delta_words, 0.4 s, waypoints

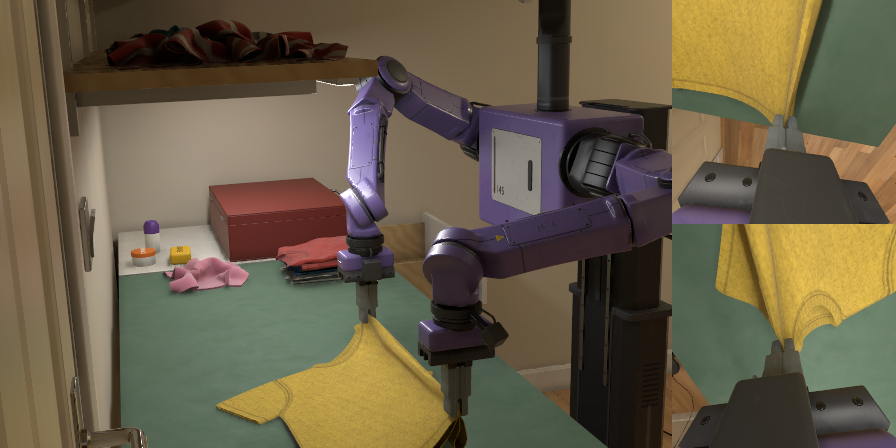R 39 519 1513, 0 100 0, -96 0 -27, 4. L 149 520 1115, -1 100 1, 96 1 28, 4. Base. Camera 1398, -1 22 97, 100 4 0

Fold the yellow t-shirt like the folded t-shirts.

R right 9 up 72 away 4 tipaway 0 open 2 L right 8 up 72 away 3 tipaway 0 open 2 B500500500
